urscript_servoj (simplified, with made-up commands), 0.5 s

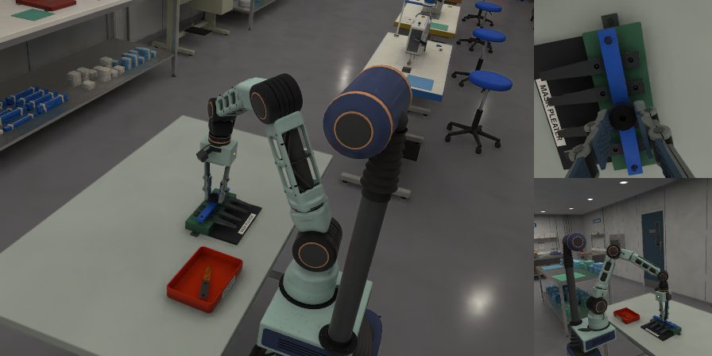R joints -5 21 -45 109 18 57 37, 401 -236 938, 1 0 -100, 100 8 1, 30. Torso joints 280. Base. Camera -122 1035 1828, 24 -83 -51, -93 -34 12
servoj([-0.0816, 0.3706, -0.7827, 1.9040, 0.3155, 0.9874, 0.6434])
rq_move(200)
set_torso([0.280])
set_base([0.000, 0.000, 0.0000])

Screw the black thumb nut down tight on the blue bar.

servoj([-0.2914, 0.4820, -1.0676, 1.9058, 0.4846, 1.0373, 1.6845])
rq_move(255)
